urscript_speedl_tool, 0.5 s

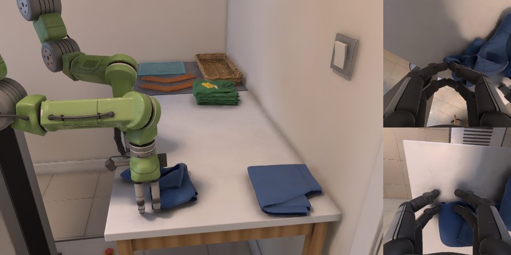R -117 538 645, 1 100 0, -19 0 98, 28, tips 19 -22 147, 18 22 146, -18 22 146, -18 -21 146. L -190 504 828, -1 100 0, 60 1 -80, 0, tips 19 8 144, 18 -6 142, -18 -5 142, -18 5 142. Base. Camera 1336, -1 45 89, 100 1 0

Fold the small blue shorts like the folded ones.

speedl(in_tool([0.000, 0.001, 0.006, 0.00, 0.00, 0.00]), a=5) # right
rq_move(207) # right
set_thumb([0.000, 0.008, -0.003]) # right
set_index([0.000, -0.011, -0.002]) # right
set_middle([0.000, -0.009, -0.002]) # right
set_ring([0.000, 0.008, -0.002]) # right
speedl(in_tool([0.000, 0.000, 0.000, 0.00, 0.00, 0.00]), a=5) # left
rq_move(255) # left
set_thumb([0.000, 0.000, 0.000]) # left
set_index([0.000, 0.000, 0.000]) # left
set_middle([0.000, 0.000, 0.000]) # left
set_ring([0.000, 0.000, 0.000]) # left
set_base([0.000, 0.000, 0.000])
